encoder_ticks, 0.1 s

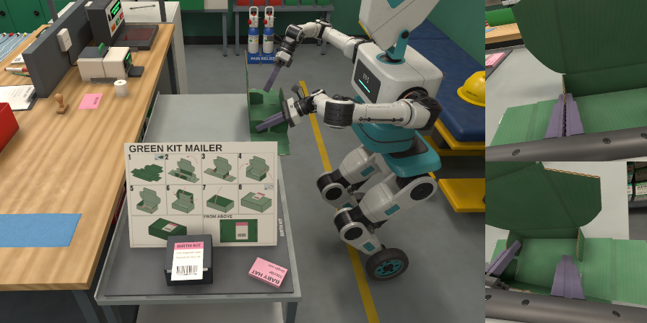R joints 88 76 -71 126 -92 70 65, 468 -243 890, 49 31 -81, -12 -90 -42, 0. L joints 100 8 -111 113 -150 85 112, 539 -39 834, 88 -11 -47, -12 -99 0, 2. Torso joints 198. Base. Camera 806 1208 1691, -12 -77 -63, -99 16 0
3046,2910,1239,3481,1001,2846,2791,0,3183,2136,782,3330,339,3011,3325,2,198,0,0,2048

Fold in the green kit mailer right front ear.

3064,2959,1275,3444,1179,2939,2681,0,3178,2135,774,3330,331,3012,3331,0,198,0,0,2048
